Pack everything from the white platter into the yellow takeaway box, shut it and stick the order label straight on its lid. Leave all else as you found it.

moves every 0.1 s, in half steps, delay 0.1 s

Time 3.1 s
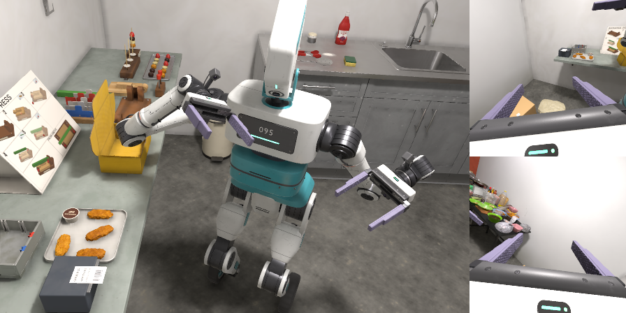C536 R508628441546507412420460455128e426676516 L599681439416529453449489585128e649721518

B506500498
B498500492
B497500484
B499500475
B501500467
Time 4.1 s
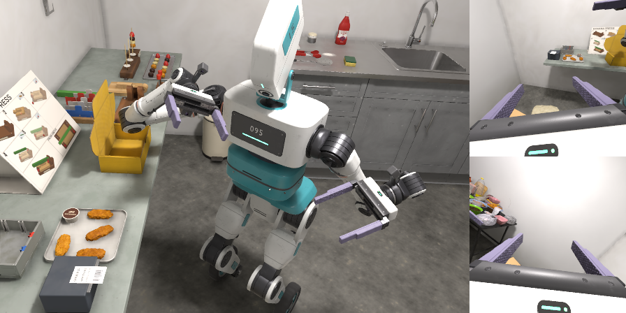C536 R488628451526507404412460473128e422676537 L577681429408529472468489594128e642721495

B500500428
B500500425
R498500501 B500500422
L500500500 B500500420
B500500419
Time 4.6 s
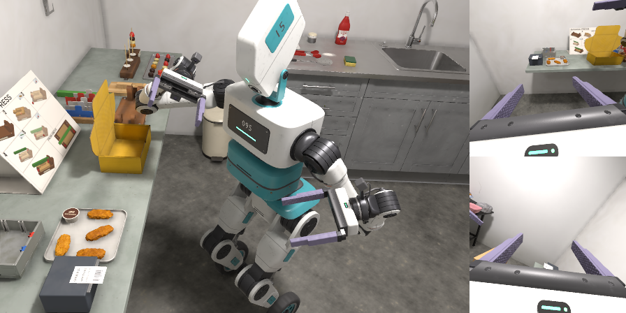C536 R468628472498507400408460499128e428676572 L547681426404529499496489599128e629721472

B500500418
L500500500 B500500419
B500500421
B500500423
B500500426
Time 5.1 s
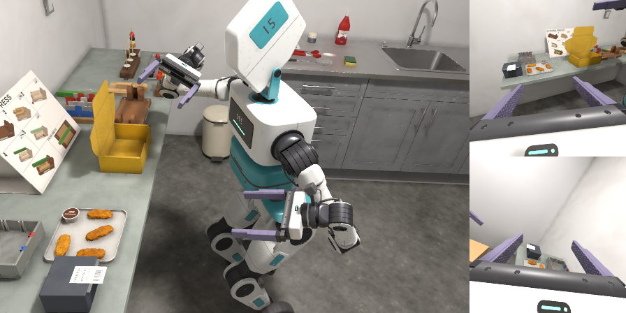C536 R454628501468507405412460526128e446676608 L515681433409529528526489596128e607721452

B500500431
R501500498 B500500436
B500500441
B500500447
B500500455
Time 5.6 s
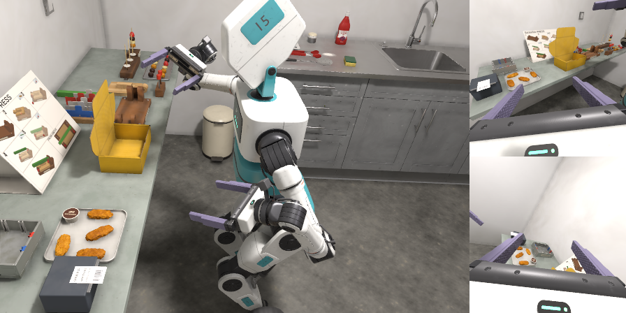C536 R449628526446507416421460547128e469676632 L492681445418529550549489587128e585721440

B500500463
L502500498 B500500470
R500500498 B500500478
B500500487
L500500498
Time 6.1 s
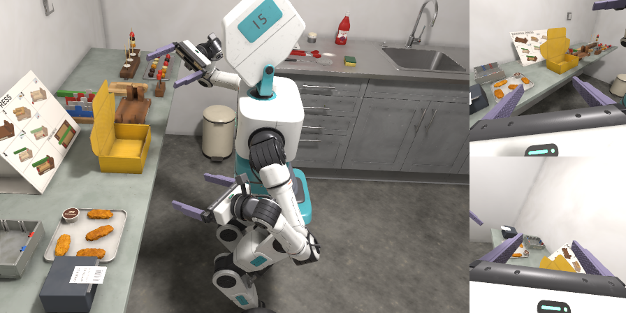C536 R449628538436507423428460556128e483676643 L482681453425529559559489580128e572721437

hold
hold
hold
L498500500
R497504506500502498500 L490502500
R494510513501504494494 L475504502500498500493
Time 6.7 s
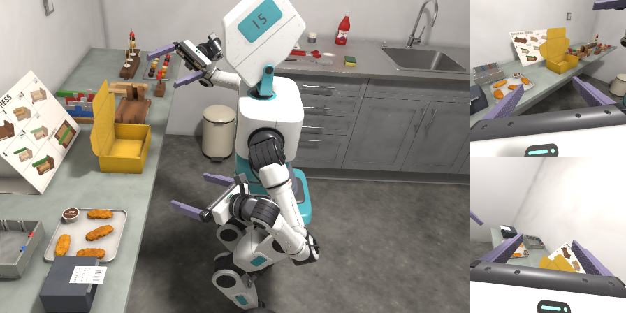C536 R449628538436507423428460557128e484676643 L482681452425529559559489580128e571721437

R490518525502508490500 L451508505498494502500
R484524536504510484488 L428514507498492502486
R479534547505514481500 L410518508496492499500
R475538555505516479493 L399518509496490499480
R475542559506518475500 L394518508494488499500
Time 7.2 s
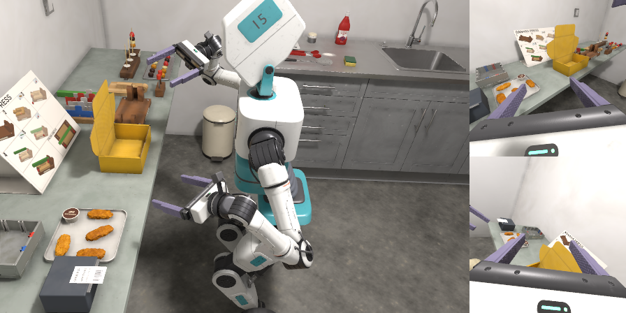C536 R445635548431518430429468562109e488675647 L464684454422530555555491583107e566721431

R474544561506518473493 L394520508494486497492
R474544561506520475500 L393520510495484495500
R476544563506520475493 L393520510493484493489
R476542563506518475500 L391520510492484489500
R476542563508518475494 L395518512490482484490
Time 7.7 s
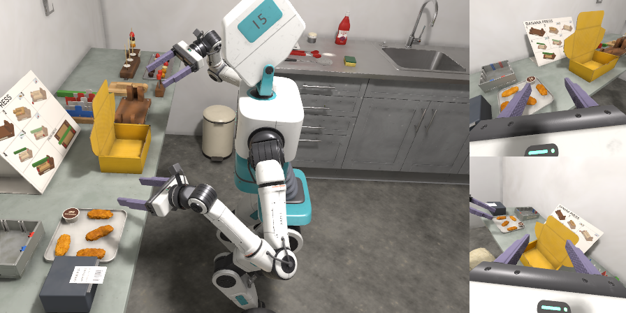C536 R439646564427539444435481573095e496673654 L435690457418538543544493590088e549714417

R479540557508518477500 L413514511491482480500e397426448
R482536554505516479493 L434510508491482478493e405416457
R482536554505516479500 L453506505490482476500e412416468
R479538556506518477500 L472504500490482472500e410450496
R479540557506518477493 L488500500492482471493e406478520
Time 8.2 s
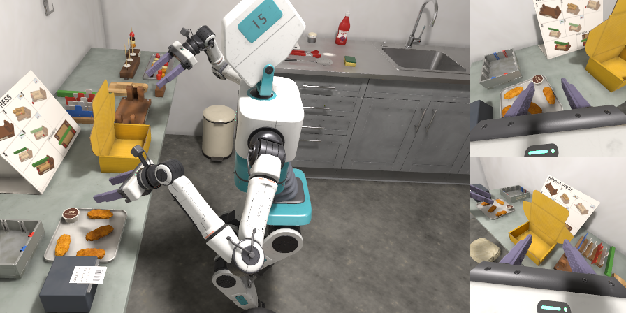C536 R433657580429557459444490582082e500672657 L416693460422557525528495596071e523693403

R481542560506518475500 L499500504493484469500
R480542562506518475493 L505500505491484466491
R480542562506518475500 L505502505491486466500
R480542562508520475494 L503510507491486466494
R481540560508520477500 L503522507491486466500e439466531
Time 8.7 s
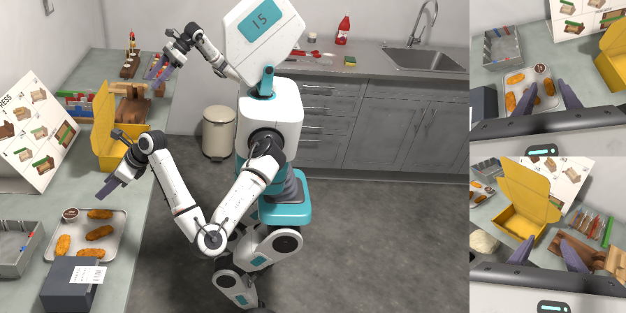C536 R427668597440575473457498590062e501670658 L416694461441580510512497599049e498687411

R484536554505516479495 L497538504492488472497e463464515
R487530547505514481500 L488558500495490483500e490478498
R489524535504512484500e496490499 L484564502499496492500e502500498
R492516523503508490500 L486546500e506508499
R498508516 L494526501500500500500
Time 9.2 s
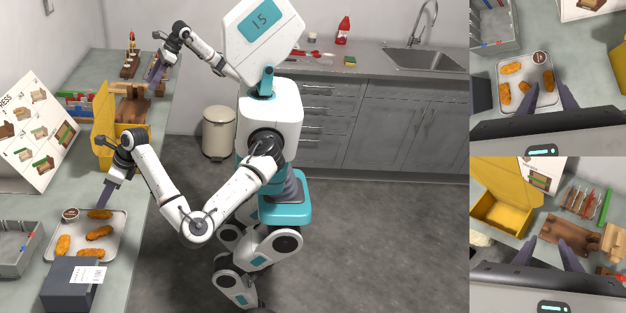C536 R423677609451586484470500595057e499668657 L413707462456590501503500600046e490682415

R499502506500502498500 L498510500
hold
hold
hold
L498506500
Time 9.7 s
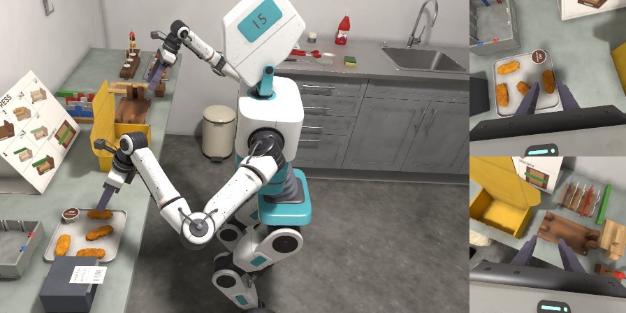C536 R423677610452587485471500596057e499668657 L413709462456590501503500600046e491683415

L494514499
L490524500500498500500
L488530502
L488534500500498500500
L488534500
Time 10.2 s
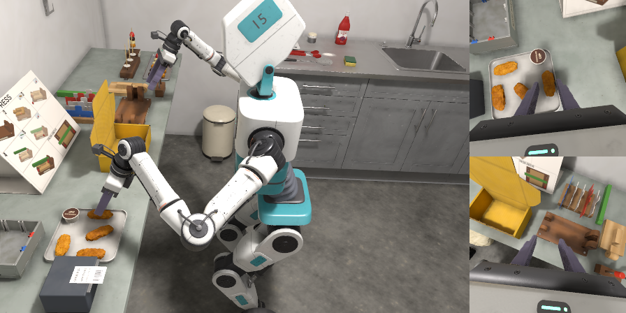C536 R423677610452587485471500596057e499668657 L411715462456590500502500600046e491685415

L490526500500498500500
L494518501
L497508495
L500502490
L500500486
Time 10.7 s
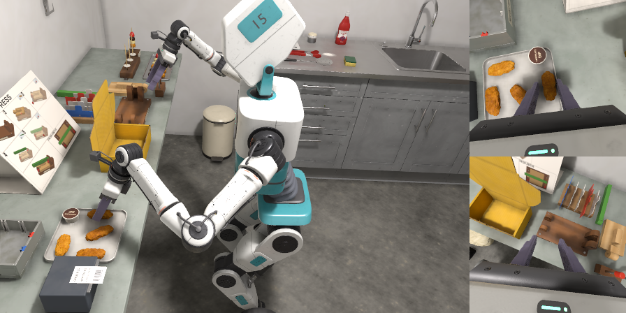C536 R423677610452587485471500596057e499668657 L409720461456590500501500600046e491687416

L500500486
L500506490
L499512494
L500514498
L500512498
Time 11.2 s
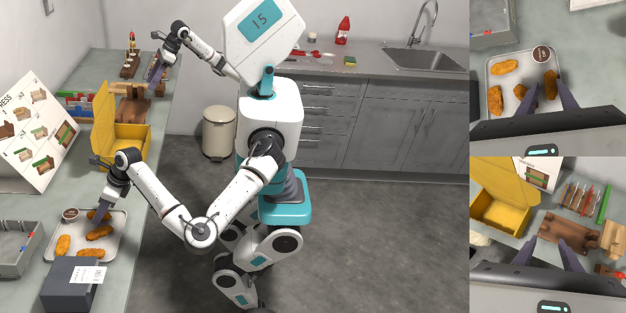C536 R423677610452587485471500596057e499668657 L408721458456590500501500600046e493687414

L500508500
hold
hold
L500502500500500500483
hold
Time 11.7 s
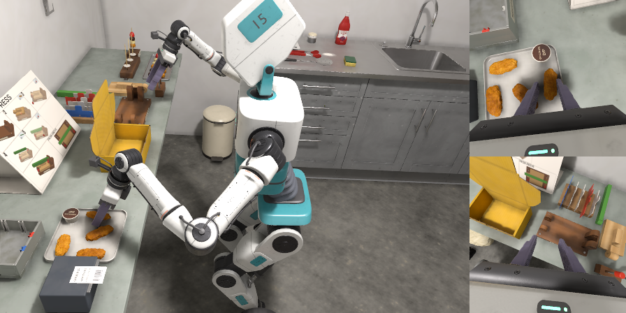C536 R423677610452587485471500596057e499668657 L409723458456590500501500600046e494687414

hold
hold
L500500500
L500494500
L500484500
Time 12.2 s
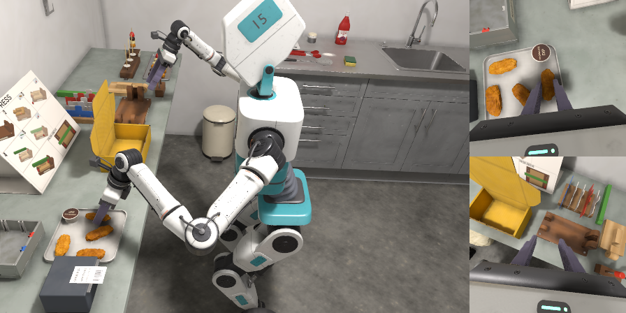C536 R423677610452587485471500596057e499668657 L409722458456590500501500600029e494687414

L500466502
L500450502
L499434506
L499426508
L500430510
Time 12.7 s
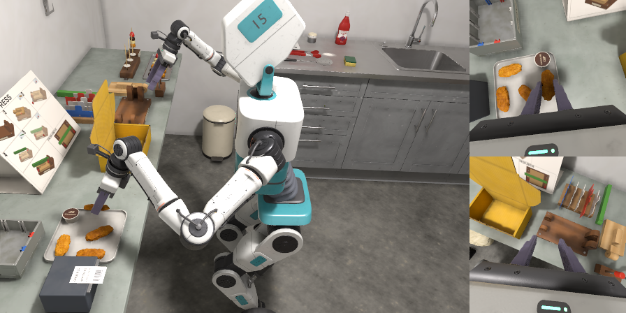C536 R423677610452587485471500596057e499668657 L409710459456590500501500600029e490684415

L501444508
L499462504
L500476502e494482499
L500488502
hold
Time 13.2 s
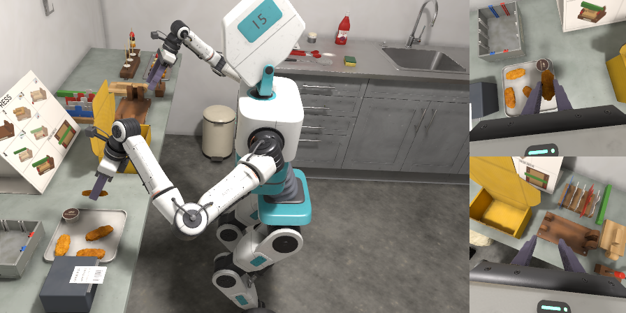C536 R423677610452587485471500596057e499668657 L409698461456590500501500600029e485678417

hold
hold
L500500512502502500500
L502496527
L504492551504506499500e484486512
L507488572506510499500e477480519
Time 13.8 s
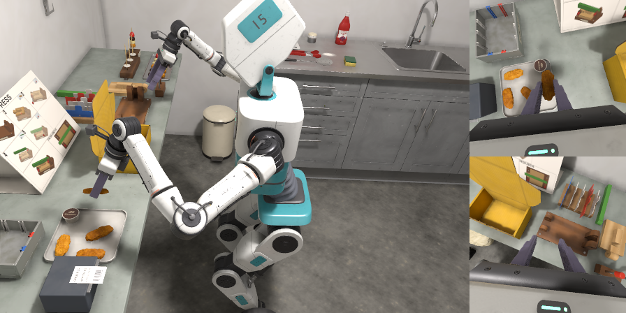C536 R423677610452587485471500596057e499668657 L409698464456590501502499600029e484677418

L508488592508512499500e469488532
L508488604509512497500e464484539
L509490611509510497500e461478545
L509490611509510497500e462490551
L507492610508510499500
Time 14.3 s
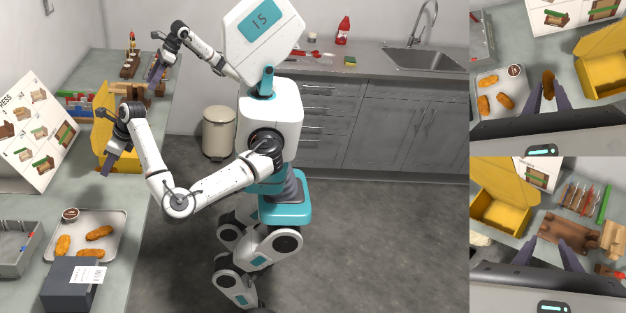C536 R423677610452587485471500596057e499668657 L411695489458590511511493599029e475672427

L506494608506508499500
L506498608506506499500
L506500608504506499500
L506500608504506501500
L506502608504504501500
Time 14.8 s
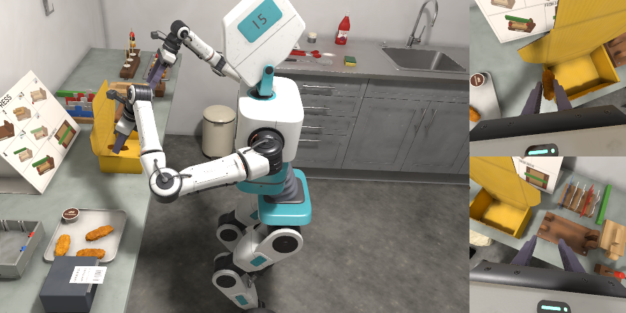C536 R423677610452587485471500596057e499668657 L413694519461590519518487597029e465671446

L506502608504504501500
L504502608504504501500
L506502608504504501500
L506504606504504501500
L504514594
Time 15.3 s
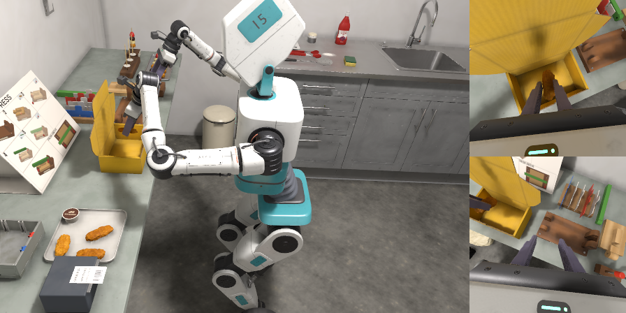C536 R423677610452587485471500596057e499668657 L414694548462590523522484596029e461667469

L503530575502502500500
L501556547502502500500
L501578520
L499578504
L500564500e507546491
